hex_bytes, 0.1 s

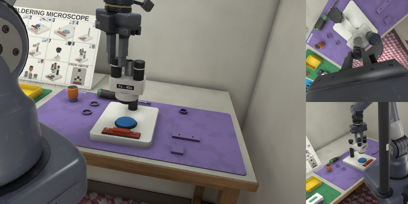R -77 183 615, 0 100 0, 79 0 -61, 27. Base. Camera 1177, 4 43 90, 100 -9 0

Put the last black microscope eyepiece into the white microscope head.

8047FF802800800800A1F800800800
